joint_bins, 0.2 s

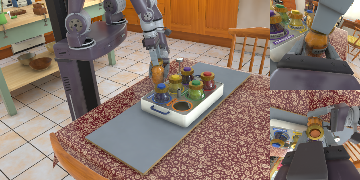R joints -22 12 35 109 -11 15 -154, 391 -68 155, 17 1 -99, -12 99 -1, 58. L joints -9 39 84 46 -73 -77 -171, 393 -73 79, 18 -97 -17, -98 -18 0, 69. Torso joints 710. Base. Camera 796 -1200 660, -38 79 -48, 92 38 -10

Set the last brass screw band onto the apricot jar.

129 129 128 128 128 127 128 130 128 128 128 128 128 128 128 157 128 128 128 128
